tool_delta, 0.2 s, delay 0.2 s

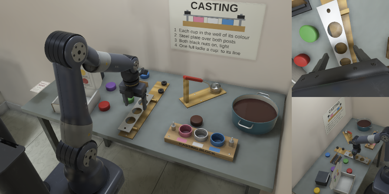R -124 762 898, 1 100 1, 91 0 -42, 82. Base. Camera 824, -6 62 78, 99 10 0

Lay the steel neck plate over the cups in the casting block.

R500502513500500501500 B500500500
